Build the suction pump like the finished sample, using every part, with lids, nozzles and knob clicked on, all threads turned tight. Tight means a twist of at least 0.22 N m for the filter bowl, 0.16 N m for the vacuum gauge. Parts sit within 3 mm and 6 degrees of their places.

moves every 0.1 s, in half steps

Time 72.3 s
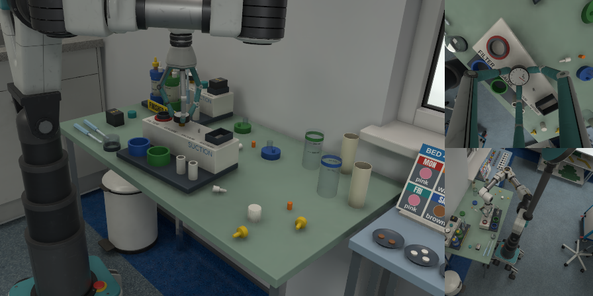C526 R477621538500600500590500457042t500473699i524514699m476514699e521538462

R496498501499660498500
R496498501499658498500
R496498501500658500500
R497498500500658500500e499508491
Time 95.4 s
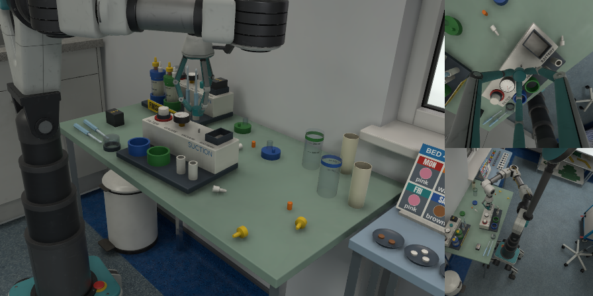C526 R490613527500600501445501416025t500482699i518510699m484510700e519536445

R506558488
R500532497
R497514500
hold
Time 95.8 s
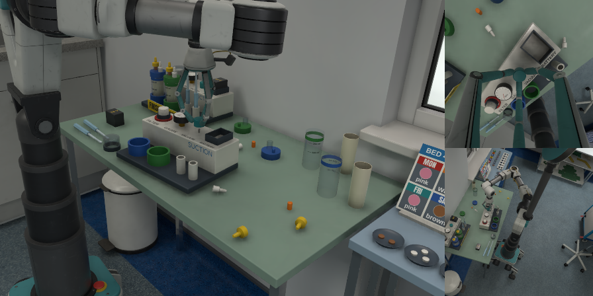C526 R491619526500600500445500416025t500482699i518510699m484510700e519539443

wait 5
R496496501t500510497i485492495m515491495
hold
hold
R497498502
R497498502
hold
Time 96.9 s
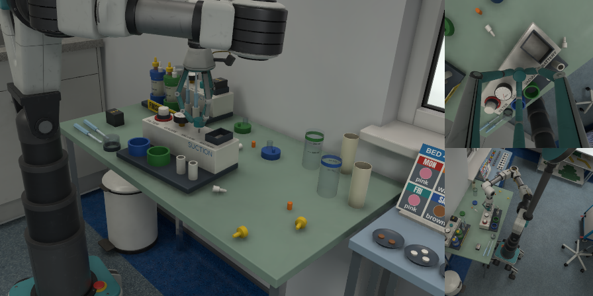C526 R490619527500600500445500416025t500482699i518510699m485510700e519540443

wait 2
R496502501
R496506501499500498500
R496510501
R496512501
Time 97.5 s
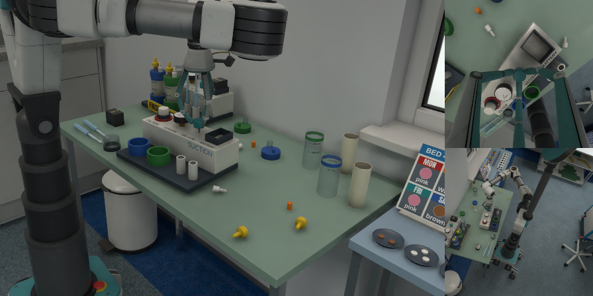C526 R490620527501600500445500416025t500482699i518510699m485510700e519540444

R496512501499500498500
R497512500
R497512500
R498512501
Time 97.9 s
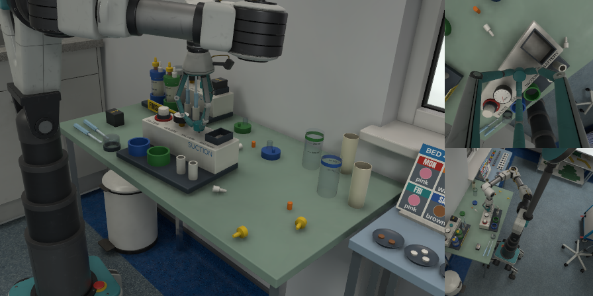C526 R490622527501600500445500416025t500482699i518510699m485510700e519541444

R498512501
R497512502
R496508501
hold
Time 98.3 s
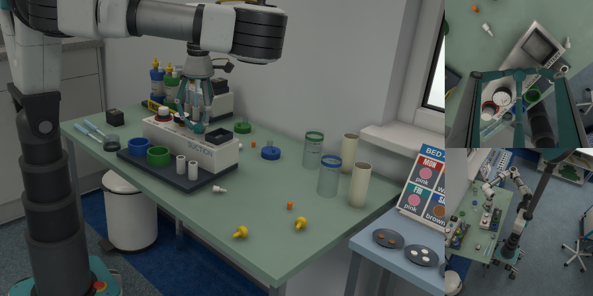C526 R490624527501600499445500416025t500482699i518510699m485510700e519542445

R497498500
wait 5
Rt500509497i485493495m514492495
Rt500505499i493496498m507496498
Rt500499500i501500500m500500501
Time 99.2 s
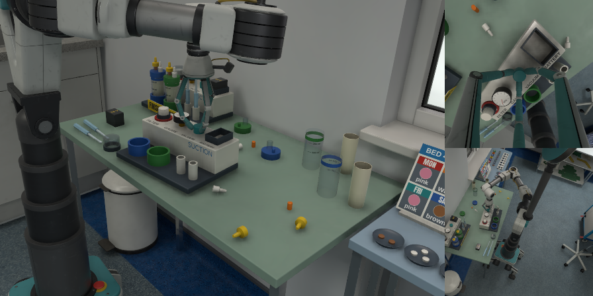C526 R490624527501600500445500416026t500481699i518510699m484510700e519542444

Rm499500500
Rt500499500i501501500m499501500
Rt500498500i501501500m498501499
Rt500497500i503502500m497502500
Rt500495500i504502500m495503500
Ri502501500m496502500
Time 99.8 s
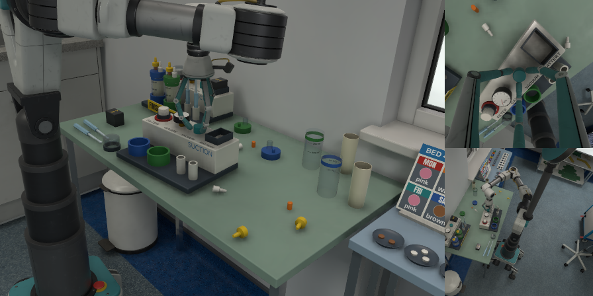C526 R490624527501600500445500416035t500476699i522513700m480512700e519542444

Rt500498500
Ri499500500
R496490501
R497480500
R498472501
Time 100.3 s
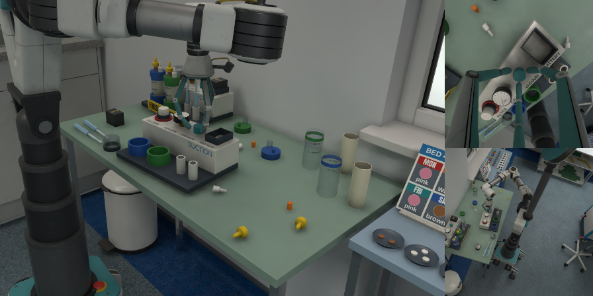C526 R490624527501600500445500416039t500474699i522513700m478513700e519542444

R500466500501500502500
R500470500
hold
hold
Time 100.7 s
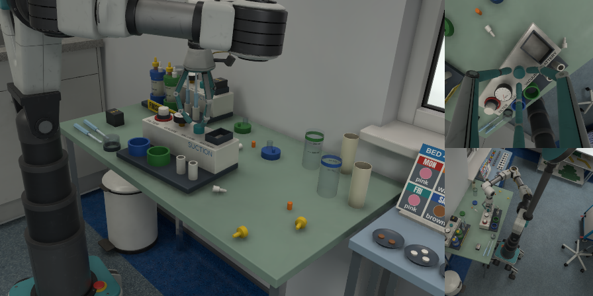C526 R491619526500600500445500416039t500474699i522513700m478513700e519540443

hold
hold
Rm501499500
Rt500505500i496497500m505497500
hold
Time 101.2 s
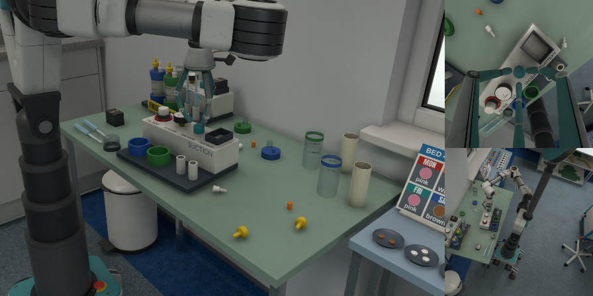C526 R491619527500600500445500416033t500477699i520512700m481511700e519540443

Rt500505500i496497500m505497500
Rt500505500i495498500m505497500
Rt500505500i495498500m505497500
Rt500505500i495498500m505497500
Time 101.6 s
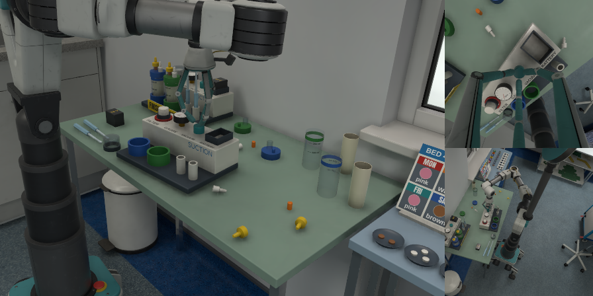C526 R491619527500600500445500416019t500484699i514509700m487508700e519540443

Rt500505500i496497500m505497500
Rt500505500i496497500m505497500
Rt500505500i496497500m505497500
Rt500505500i496498500m505497500
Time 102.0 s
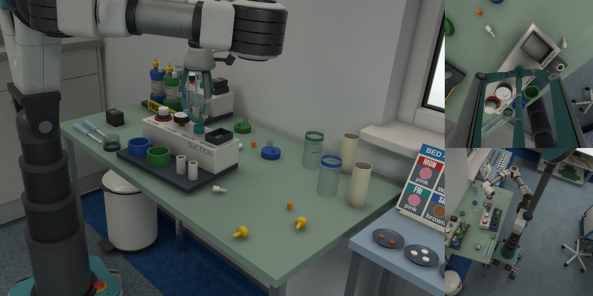C526 R491619527500600500445500416006t500490699i509505700m493504700e519540443

Rt500505500i496498500m505497500
Rt500505500i496498500m504497500
Rt500505500i496498500
Ri495497500
R497502500t500505498i494496498m508495497
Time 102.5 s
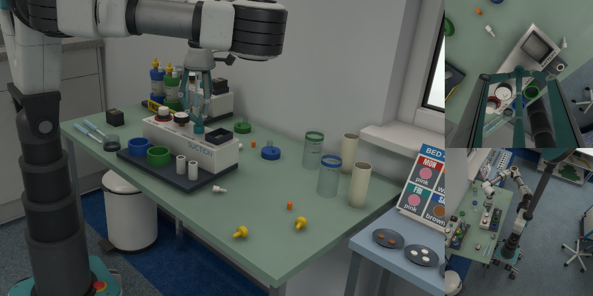C526 R491619527500600500445500416000t500494700i506503701m495503701e519540443

R497508500t500506498i493496497
R497514500
R497516500t500506498
R497518500
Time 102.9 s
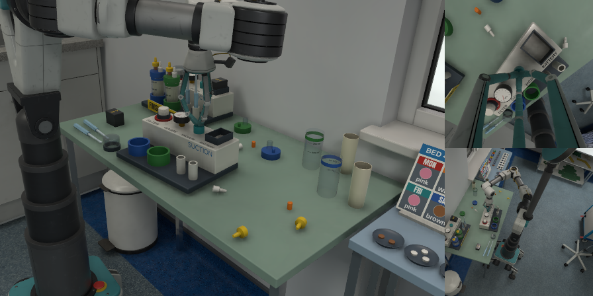C526 R491620527500600500445500416000t500495700i506503700m496503700e519541443

R497520500
R498526501t500509496i489494495m511493495
R498530501t500515494i482490492m518489491
R497532500t500518493i478487490m523486489
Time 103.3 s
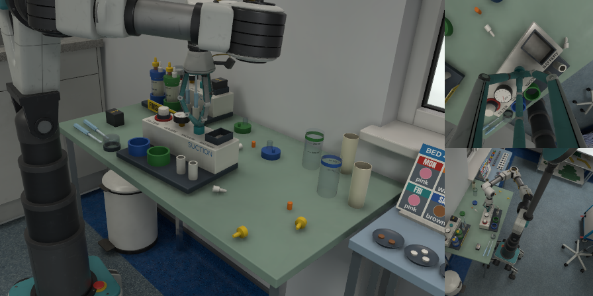C526 R491621527501600501445501416000t500496699i505503699m497504699e519541443

Rt500517493m522486490
R499522498
R499512498
R499496498
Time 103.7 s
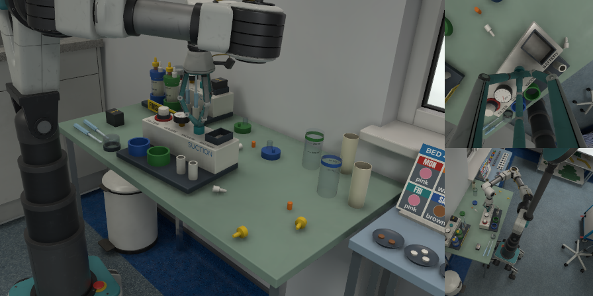C526 R490621527500600500445501416000t500496699i505502699m497503699e519541443

R499480498
R499474498
R497474500m522486489
hold
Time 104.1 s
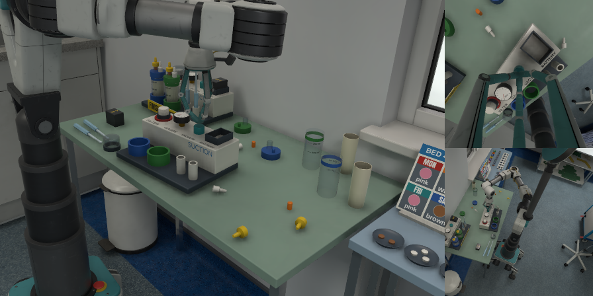C526 R491618526500600500445500416000t500496699i505503699m497503700e519540443

hold
hold
hold
R487464509500498500500t500516494i479488490m521486489
R473436521500492500500t500501498i493497495m506495495
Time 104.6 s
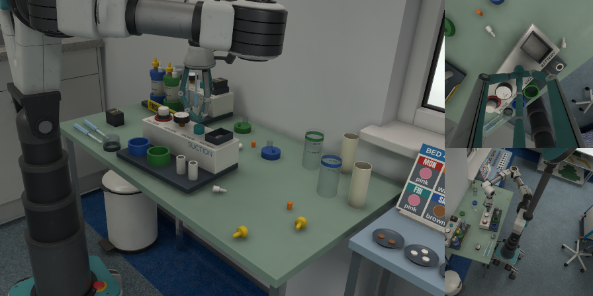C526 R491617527500600500445500416000t500496699i505503699m497503700e519540443

R441430551500478500500t500476501i517510500m482510500e511468572
R405450581500462500500t500466501i531518501m467519501e514476622
R378482605500446500500t500466501i531518502m468519502e512490660
R363506618500436500500e500504685
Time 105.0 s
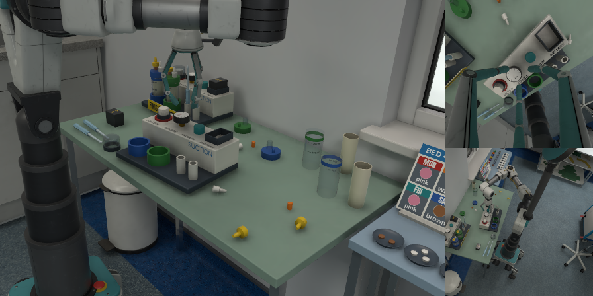C526 R480608536500600500460500409061t500463700i532518700m468519700e521536459

R358520621500428500500m494503499
R355526621500424500500t500499500i501501500
R356528619500422500500t500501500m500499500
R356530619500420500500
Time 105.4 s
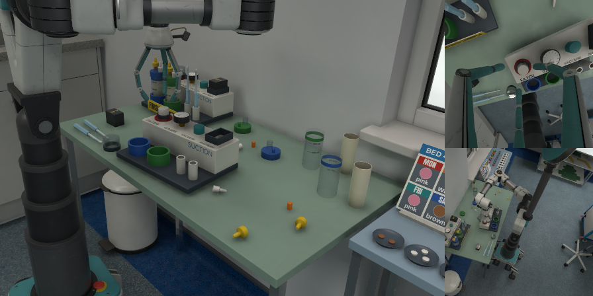C526 R458612555500600499498499400073t500457699i537521700m463522700e517538491

R356528619501420502500
R356528622501420502500
R356528622503424500500
R356532619503426500500
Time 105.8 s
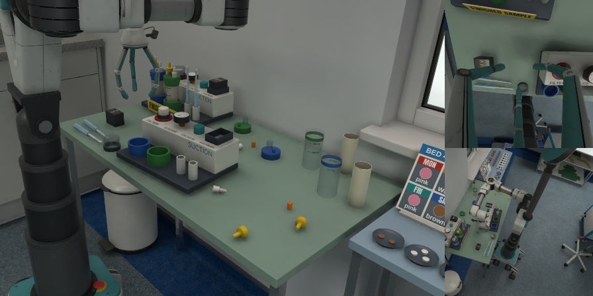C526 R437617574500600499539499408073t500457699i537522700m463521700e504541518

R361544616503432500500
R372558606503438500500
R406574578503456500500
R441582548503472500500
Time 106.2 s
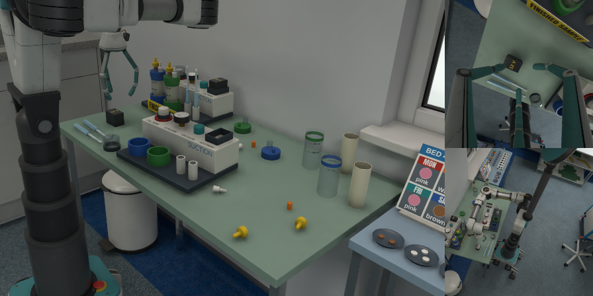C526 R417625591500600499568499427073t500457699i537522700m463521700e486546537

R472568522
R489544508
hold
R497508500
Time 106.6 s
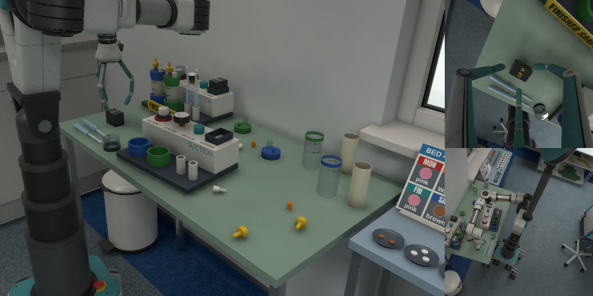C526 R413634594500600500572500431073t500457699i537522700m463521700e483550539

R499502498500500500500
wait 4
R499500498
hold
hold
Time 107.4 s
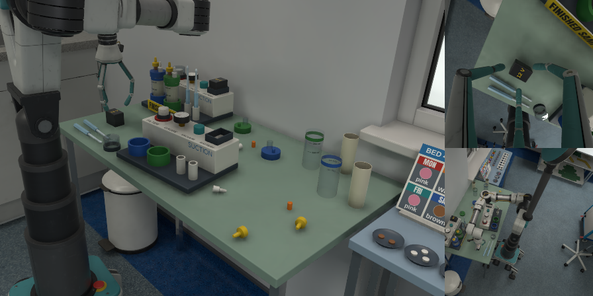C526 R414634594500600500572500431073t500457699i537522700m463521700e483551539

R499514498
R497530500
R497544500
R497546500
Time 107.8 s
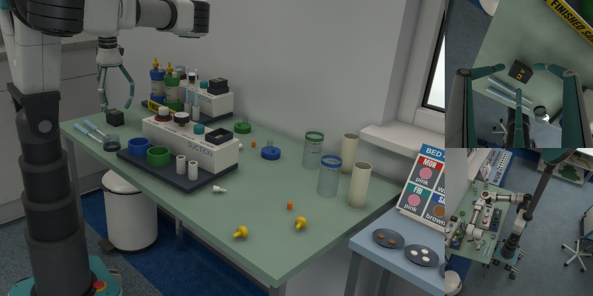C526 R414638594500600500572500431073t500457699i537522700m463521700e482553539

R497534500
R497520500
hold
hold
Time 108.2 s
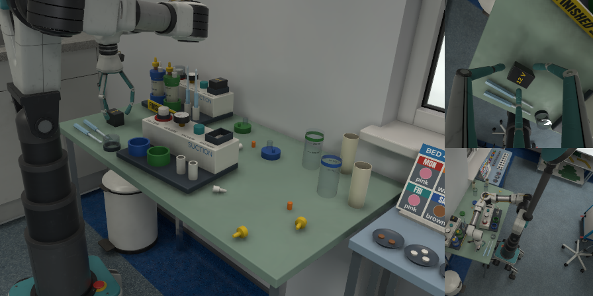C526 R414642594500600500572500430073t500457699i537522700m463521700e482555539

hold
hold
Rt500505500i495497500m505497500
hold
Rt500505500i495497500m505497500
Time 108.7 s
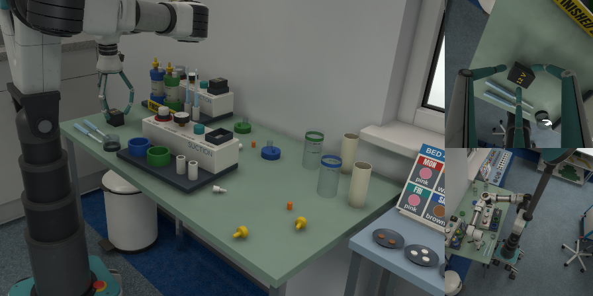C526 R413642594500600500572500431063t500462700i533519700m467519700e482555539

Rt500505500i495497500m505497500
Rt500505500i495497500m505497500
Rt500505500i495497500m505497500
Rt500505500i495497500m505497500
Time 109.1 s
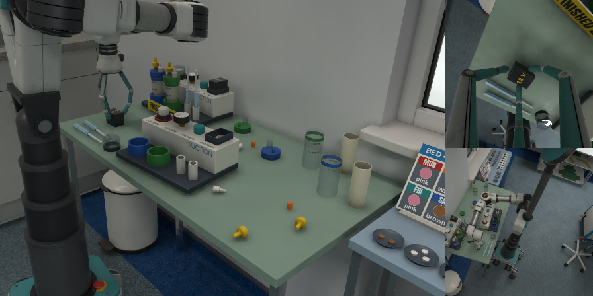C526 R413642594500600500572500431050t500468700i527516700m473516700e482555539

Rt500505500i495497500m505497500
Rt500505500i495497500m505497500
Rt500505500i495497500m505497500
Rt500501500i499500499m501500499
Rt500504499i493496498m507496498
Rt500508498i488493496m513493496
Rt500511497i484491495m517491495
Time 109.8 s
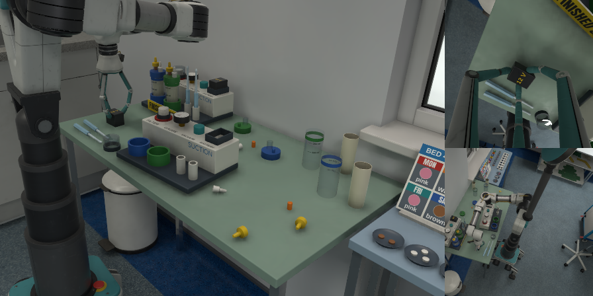C526 R413642594500600500572500431040t500474699i524513700m477513700e482555539

Rt500511497m516492495
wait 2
R497464500i484493495
R499426498
R505382494500502500500
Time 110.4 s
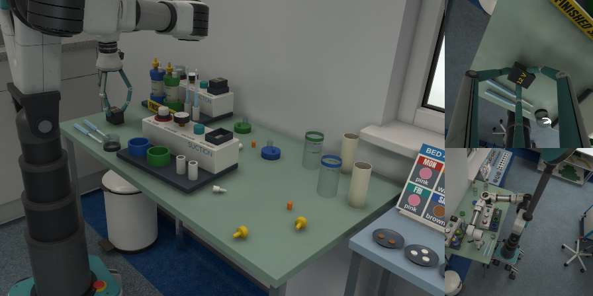C526 R413639594500600500572500431039t500475699i523513699m477513700e482553539

R516354484500508500500
R539348465500520500500
R563358444500534500500
R592390422499546498500
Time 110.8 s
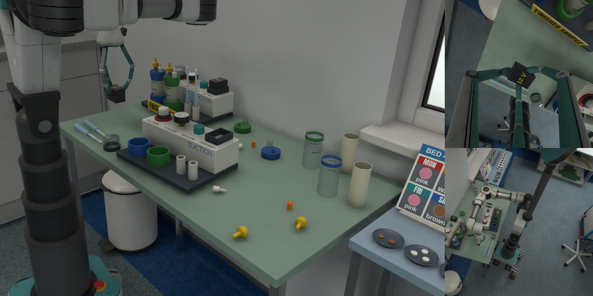C526 R418617590500600501566501425039t500475699i523513699m477513700e489541536

R612422402499554498500
R625450393497558500500
R631468387498562501500
R633476386498564501500
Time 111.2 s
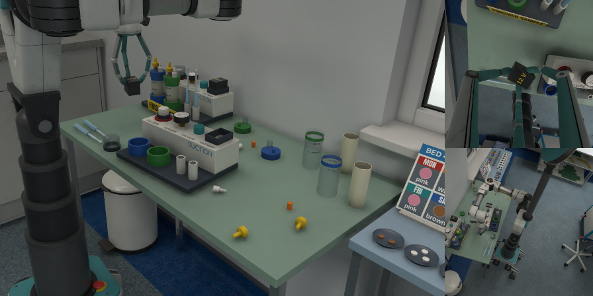C526 R434608577500600501545501411039t500475699i523513699m477513700e505536518

R631480384499568498500
R631480384499568498500
R630480385497570500500
R631480387497570500500e547488312
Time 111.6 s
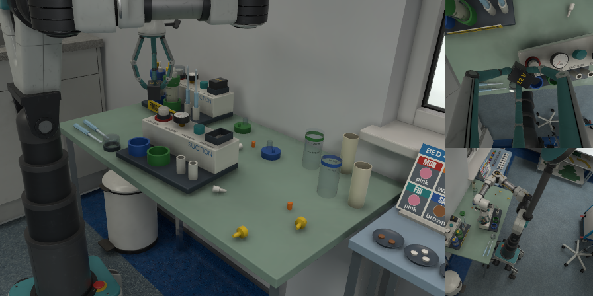C526 R455605559500600501511501401039t500475699i523513699m477513700e517535491

R631482387497568500500e531488310
R631482387499566498500e516488309
R631482387499566498500e501494312
R631480387499564498500m516493495e487494314
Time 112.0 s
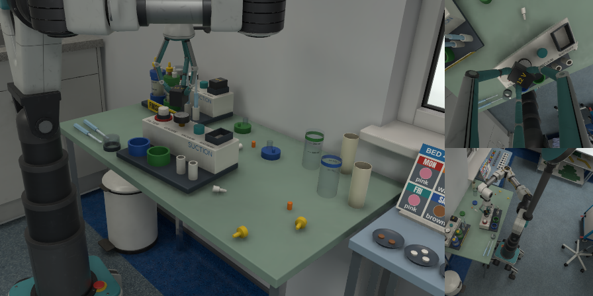C526 R476602542500600501474501403039t500475699i523513699m477513700e521534462

R631482387497560500500
R628498389497556500500
R619518398497550500500
R587544425499536498500i483494495
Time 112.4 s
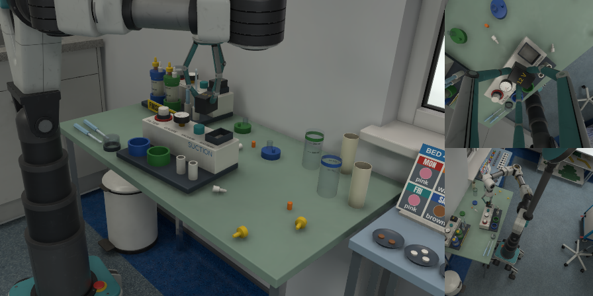C526 R499601522499600500442500418039t500475699i523513699m478513700e517534436

R553560453
R522554480499510498500
R507538493
hold
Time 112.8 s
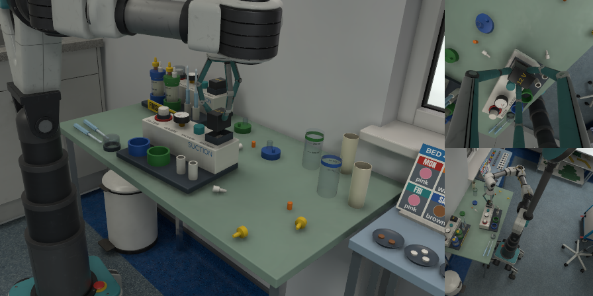C526 R506610516500600500435500424039t500475699i523514699m477513700e514537429

R497506500
hold
hold
hold
Rt500508498i484493496m517494495
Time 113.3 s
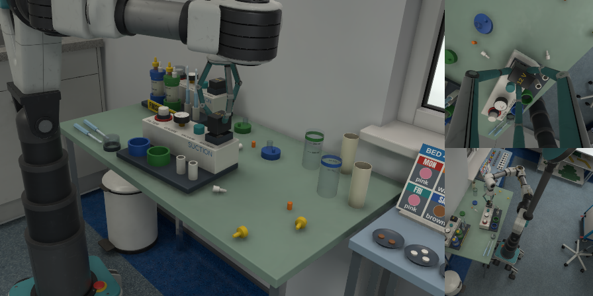C526 R506611516500600500434500425039t500475699i523514699m477513700e514538428

hold
R497496502
R495494503
hold
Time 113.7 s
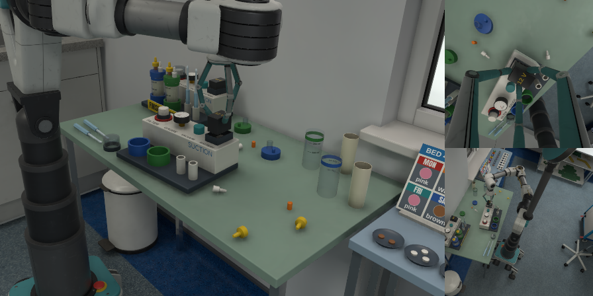C526 R506611516500600500434500424039t500475699i523514700m478514700e514538429

hold
R496496501
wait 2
R498500501
R498504501
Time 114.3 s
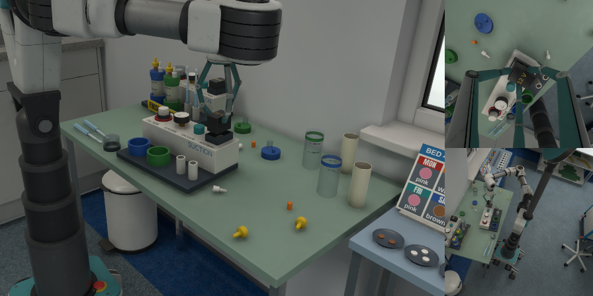C526 R506611516500600500434500424039t500475699i523514700m478514700e515538429

R498508501
R497510502
R497510502
R497512502
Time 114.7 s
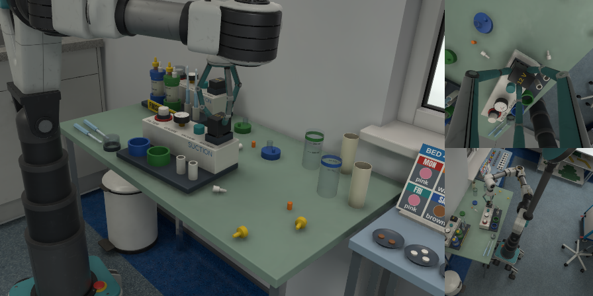C526 R506613517500600500434500424039t500475699i523514700m478514700e515538429

R498512501
R498512501i482493495m517493495
R497512500
R496512501
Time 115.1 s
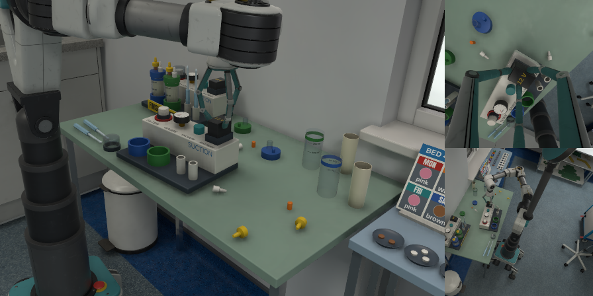C526 R506615517500600500434500424039t500475699i523514700m478514700e515539429

R496512501
R497512500
R498512501
R498512501
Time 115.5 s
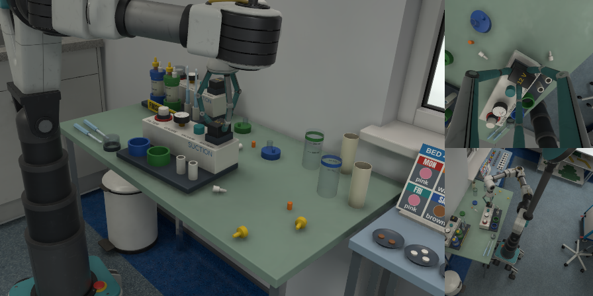C526 R506618517500600500434500424039t500475699i523514700m478514700e515540429

R497508500
R496504501
hold
hold
R497502500t500504499i491497498m509497498
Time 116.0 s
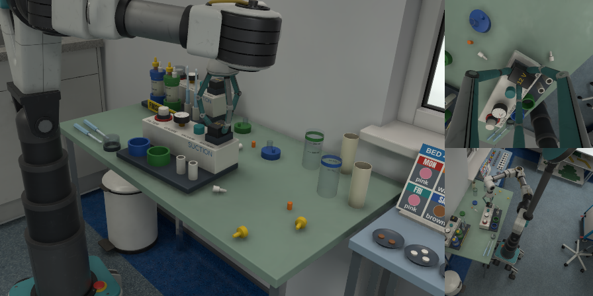C526 R506619517500600500434500424039t500475699i523514700m477514700e515541429

Rt500499500i500500501m500500501
Ri501500500m499500500
Rt500498500i501501500m499501500
Rt500498500i501501499m499501499
Rt500497500i502502500m498502500
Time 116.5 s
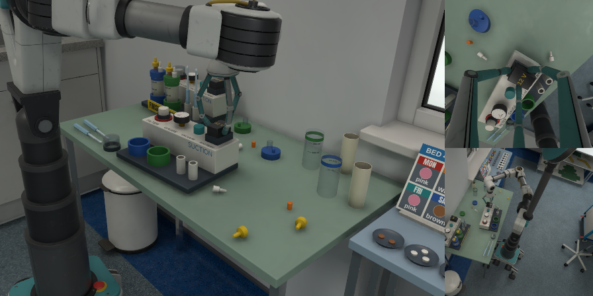C526 R506619517500600500434500424044t500473699i525515700m475514700e515541429

Rt500492501i507504500m493505500
Rt500489501i509505500m491505500
hold
hold
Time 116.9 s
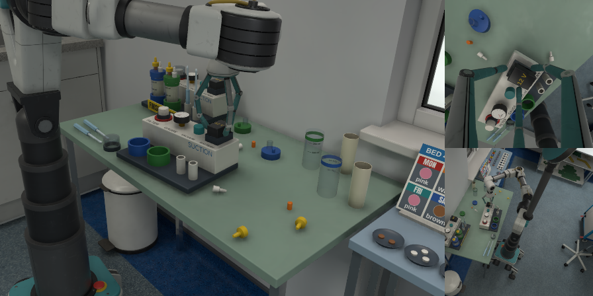C526 R506619517500600500434500424064t500462700i533520700m467519700e515541429

hold
Rt500499500
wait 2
R506466498t500499500m499500500e498482490
R521438492
R559428476500502500500
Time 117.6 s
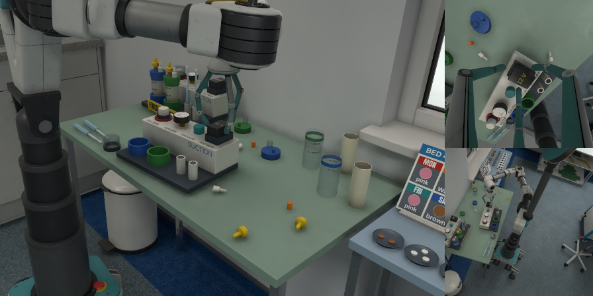C526 R507616516500600500435500424067t500460700i534520700m465520700e514539429

R599440460
R632470445
R651494436500502500500
R658510434
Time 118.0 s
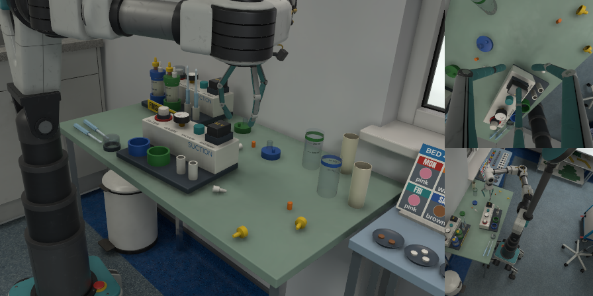C526 R525610509499600500434499425067t500460700i534520700m465520700e512537422

R661516434
R661518434499502498500e495498489
R661520434500504497500e500498500
R661518434e506500513
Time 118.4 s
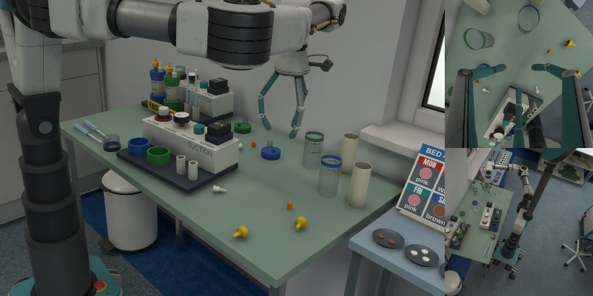C526 R550613499499600500433499426067t500460700i534520700m465520700e511537420

R655520436
R628526445
R594534459
R556530476
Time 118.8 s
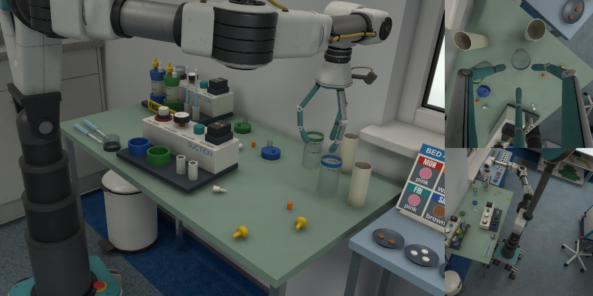C526 R572617490499600500432500427067t500460700i534520700m465520700e512538423

R528520488
hold
hold
hold
